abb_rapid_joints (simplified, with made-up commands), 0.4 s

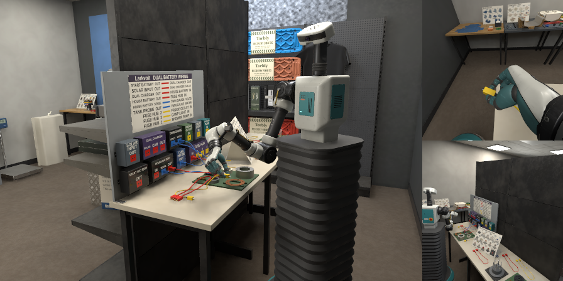R joints 16 5 111 47 -90 13, 474 -88 1021, -20 62 -76, 95 30 0, 5, tips 15 32 124, 16 58 125, 7 45 62, -10 43 56, -22 42 51. Torso joints 456. Base. Camera 1209 957 1453, -53 -82 -21, -84 54 -2
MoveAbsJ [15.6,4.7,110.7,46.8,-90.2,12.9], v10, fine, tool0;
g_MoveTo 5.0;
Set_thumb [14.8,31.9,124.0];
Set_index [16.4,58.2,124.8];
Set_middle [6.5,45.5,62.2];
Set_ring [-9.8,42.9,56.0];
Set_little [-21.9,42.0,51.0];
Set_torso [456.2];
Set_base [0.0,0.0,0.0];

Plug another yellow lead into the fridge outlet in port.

MoveAbsJ [18.6,7.8,111.4,52.5,-93.9,15.3], v60, fine, tool0;
g_MoveTo 0.0;
Set_thumb [16.7,42.7,121.0];
Set_index [18.1,46.8,120.6];
Set_middle [6.5,44.8,63.1];
Set_ring [-9.9,42.5,56.3];
Set_little [-21.4,41.7,51.4];
Set_base [0.0,-0.1,0.0];
